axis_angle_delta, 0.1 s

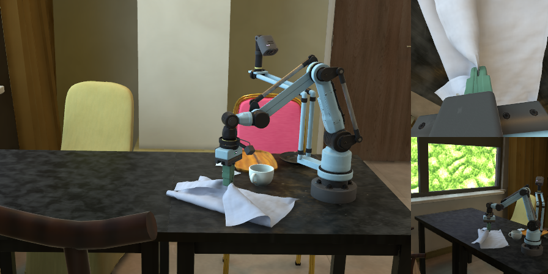R 372 -133 82, 0 1 -100, -93 -37 0, 2. Camera 1416 1206 717, -56 -79 -27, -82 57 2

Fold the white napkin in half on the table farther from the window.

position: -0.4 -0.2 -0.1; rotation: -0.03 0.04 1.00 0.2; gripper: 0.3
